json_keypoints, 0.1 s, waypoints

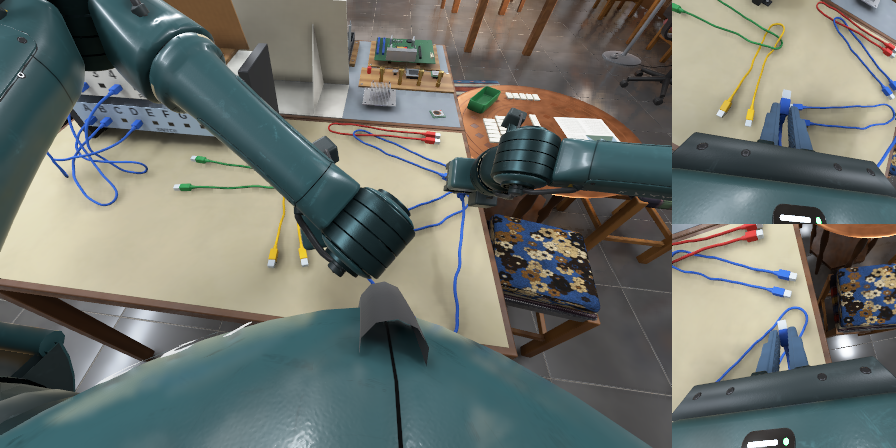R 528 -175 70, 59 -1 -81, 0 -100 1, 13. L 387 51 115, 65 23 -72, 33 -94 0, 13. Base. Head 8 52. Camera 104 11 464, 61 9 -79, 14 -99 0
{"right": {"points": [457.2, -174.4, 167.4, 527.7, -158.9, 70.2, 527.6, -191.6, 70.4]}, "left": {"points": [308.4, 24.1, 202.0, 392.1, 35.8, 115.2, 381.3, 66.7, 115.2]}, "base": [0.0, 0.0, 0.000], "head": [0.140, 0.908]}

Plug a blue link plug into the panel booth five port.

{"right": {"points": [418.3, -170.1, 255.4, 488.3, -161.2, 157.8, 488.2, -181.2, 158.0]}, "left": {"points": [323.4, 89.8, 285.1, 406.9, 93.4, 198.4, 403.5, 113.5, 198.4]}, "base": [-0.6, -0.3, 0.000], "head": [0.137, 0.903]}
